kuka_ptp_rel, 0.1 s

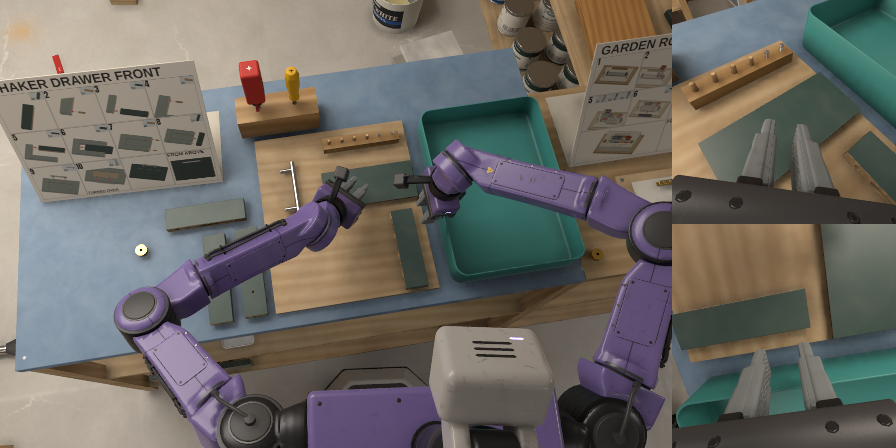R joints 106 30 62 96 88 75 -59, 504 -77 954, -2 14 -99, 99 12 -1, 30. L joints 63 48 96 111 22 47 29, 571 65 937, 64 -45 -62, -61 -79 -6, 20. Torso joints 794. Base. Camera 86 125 2066, 33 -1 -94, -4 -100 0

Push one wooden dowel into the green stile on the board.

R: PTP_REL {A1 0.01, A2 0.13, A3 -0.02, A4 0.08, A5 0.00, A6 -0.04, A7 -0.05}
L: PTP_REL {A1 -2.25, A2 -2.75, A3 0.52, A4 -1.15, A5 -12.52, A6 8.98, A7 6.54}
